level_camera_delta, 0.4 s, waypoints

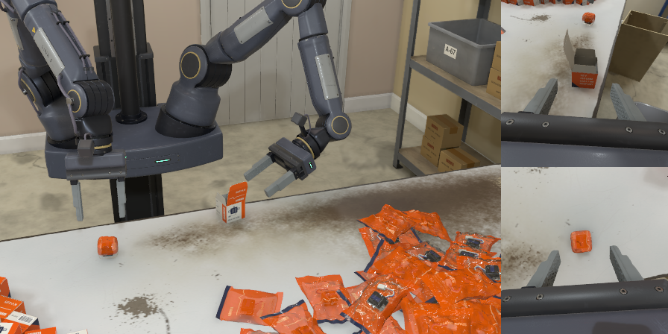R -292 636 1020, 4 96 -27, -99 0 -17, 70. L 23 665 1195, -77 40 -49, -54 0 84, 75. Camera 727, 0 46 89, 100 0 0

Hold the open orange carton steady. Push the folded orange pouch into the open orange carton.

R503516498500499499486 L490509494500500500490
